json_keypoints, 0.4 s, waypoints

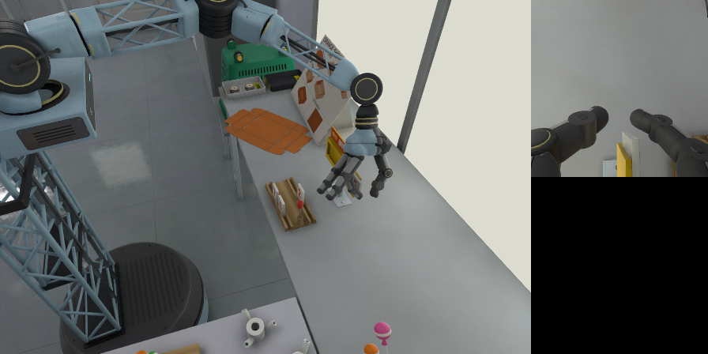R 812 -384 144, -16 -48 -86, -98 16 9, 23, tips 0 -25 175, 30 120 161, 0 22 178, -30 122 159. Base. Camera 322 -916 844, 25 69 -68, 93 -37 -4
{"arm": {"points": [831.6, -326.1, 248.0, 833.6, -387.0, 142.4, 791.0, -380.1, 146.5], "thumb": [0.0, -24.5, 175.5], "index": [30.3, 119.8, 161.3], "middle": [0.0, 22.1, 177.9], "ring": [-30.3, 121.9, 159.5]}, "base": [0.0, 0.0, 0.000]}

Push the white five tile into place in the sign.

{"arm": {"points": [835.5, -309.2, 244.5, 840.5, -357.0, 132.4, 797.1, -350.7, 136.4], "thumb": [0.0, -24.9, 175.4], "index": [30.3, 125.1, 157.1], "middle": [0.0, 22.5, 177.9], "ring": [-30.3, 125.6, 155.9]}, "base": [0.2, 0.0, 0.001]}
